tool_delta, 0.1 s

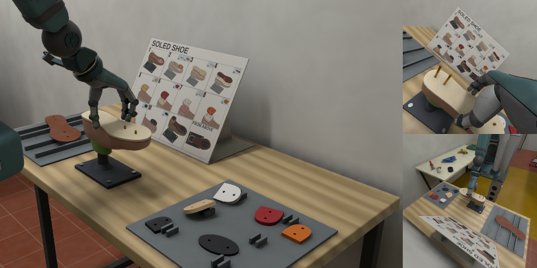R -208 371 1012, -4 100 4, 74 0 68, 62, tips 15 8 124, 21 85 125, 4 85 125. Base. Camera 1306, 0 37 93, 100 0 0

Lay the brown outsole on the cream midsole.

R501500487500500500499t500500500i500500500m500500500 B500500500
